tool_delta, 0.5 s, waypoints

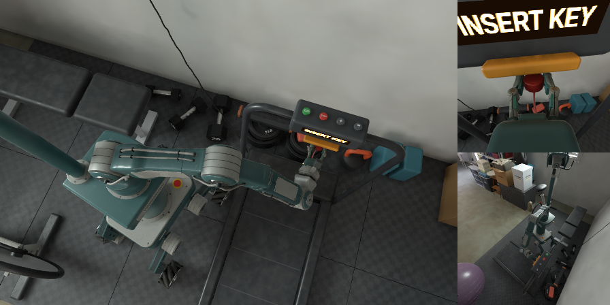R 306 1109 390, 40 1 92, 92 1 -40, 30. Base. Camera 2000, -1 95 31, 100 1 0

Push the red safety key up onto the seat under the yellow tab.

R511499501500500500490 B500500500
